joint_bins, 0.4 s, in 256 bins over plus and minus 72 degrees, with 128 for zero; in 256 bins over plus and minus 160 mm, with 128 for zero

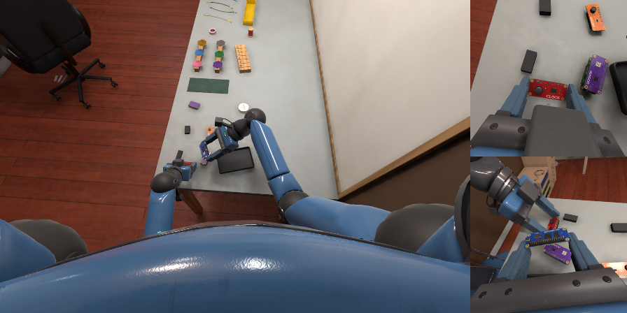R joints -17 15 82 55 -93 96, 463 89 875, -22 79 -57, 96 27 0, 64. L joints -2 -22 114 5 -53 -8, 440 189 799, 63 -9 -77, -14 -99 0, 64. Torso joints 680. Camera 91 -2 1585, 43 -2 -90, -4 -100 0

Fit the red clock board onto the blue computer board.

128 128 128 128 128 128 136 128 128 128 128 128 128 200 128
